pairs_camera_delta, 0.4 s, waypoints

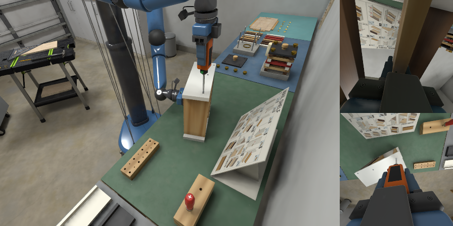R 123 -193 625, 11 73 68, -51 63 -59, 46. L 164 -77 932, 96 13 -26, 27 -69 67, 22. Base. Camera 1557, -7 -71 -70

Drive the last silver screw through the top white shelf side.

R: position x=+2 y=+17 z=+15 rotation rx=+0.2 ry=+0.4 rz=+0.7 grip=-9 | L: position x=+0 y=+0 z=+0 rotation rx=+0.1 ry=-0.1 rz=+0.3 grip=-22 | base forward=+0 left=+0 turn_left=+0.0
